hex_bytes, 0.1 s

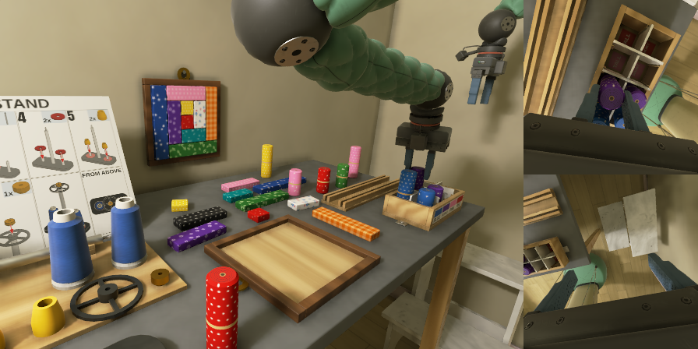R 671 29 983, 0 100 0, 76 0 65, 110. L 407 207 760, 13 98 16, 78 0 -63, 35. Base. Camera 317, 1 29 96, 100 -5 0

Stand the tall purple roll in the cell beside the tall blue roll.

80080080080080080000080080080080080080085D800800800
